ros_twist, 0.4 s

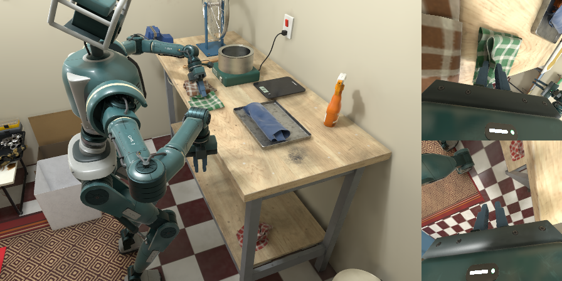R 276 -313 912, 0 0 -100, 98 -19 0, 16. L 453 167 913, 7 -60 -79, 0 -80 60, 16. Base. Camera 42 -1081 1647, 27 75 -61, 94 -34 -1

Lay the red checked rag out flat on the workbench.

right_twist: {linear: {x: 0.000, y: 0.000, z: 0.000}, angular: {x: 0.00, y: 0.00, z: 0.00}}
right_gripper: {position: 0.016}
left_twist: {linear: {x: -0.001, y: 0.037, z: 0.019}, angular: {x: 0.08, y: 0.00, z: 0.00}}
left_gripper: {position: 0.016}
cmd_vel: {linear: {x: 0.000, y: 0.000}, angular: {z: 0.000}}
